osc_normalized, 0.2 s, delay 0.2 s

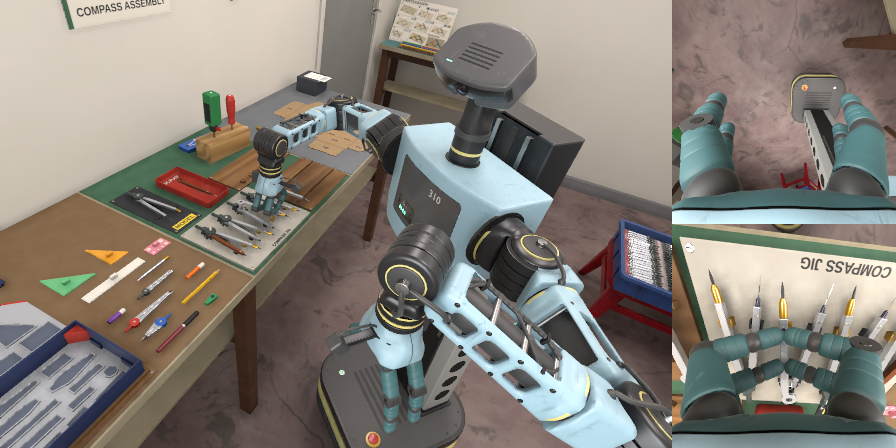R 338 -360 23, 0 0 -100, 69 72 0, 0, tips 19 -7 108, 19 7 108, -19 8 108, -19 -8 108. L 369 289 224, 1 0 -100, 0 -100 0, 112, tips 19 66 131, 19 -66 131, -19 -66 131, -19 66 131. Base. Camera 597 520 731, -37 -69 -62, -91 39 11

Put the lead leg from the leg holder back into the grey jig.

[0.000, 0.000, -0.037, 0.000, 0.000, 0.000, 1.00, 0.000, 0.000, 0.000, 0.000, 0.000, 0.000, 0.000, 0.000, 0.000, 0.000, 0.000, 0.000, 0.000, 0.000, 0.000, 0.000, 0.000, 0.000, -1.00, 0.000, 0.000, 0.000, 0.000, 0.000, 0.000, 0.000, 0.000, 0.000, 0.000, 0.000, 0.000, 0.000, 0.000, 0.000]
